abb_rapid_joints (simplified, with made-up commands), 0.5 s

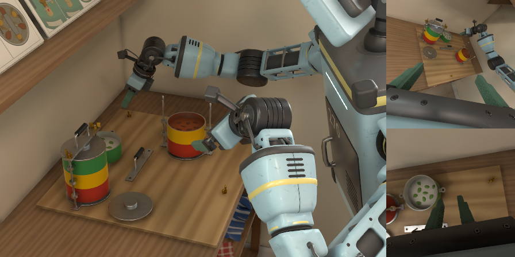R joints 59 43 -20 61 -139 74 10, 615 -553 161, 44 -12 -89, -28 -96 -1, 28. L joints 77 44 -39 132 84 -71 -139, 391 71 438, 33 -76 -55, -71 -59 38, 110. Torso joints 496. Base. Camera 505 1104 1074, -5 -85 -53, -100 6 0
T_ROB_R: MoveAbsJ [58.8,43.2,-20.4,60.7,-138.8,74.3,10.0], v10, fine, tool0;
T_ROB_R: g_MoveTo 28.4;
T_ROB_L: MoveAbsJ [76.9,44.3,-39.1,132.4,83.9,-70.8,-139.0], v10, fine, tool0;
T_ROB_L: g_MoveTo 110.0;
Set_torso [496.3];
Set_base [0.0,0.0,0.0];

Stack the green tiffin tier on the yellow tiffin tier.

T_ROB_R: MoveAbsJ [67.1,33.4,-40.2,48.3,-151.4,71.3,51.3], v200, fine, tool0;
T_ROB_L: MoveAbsJ [77.0,44.3,-39.0,132.4,84.0,-70.8,-139.0], v10, fine, tool0;
Set_base [-0.3,0.0,0.0];
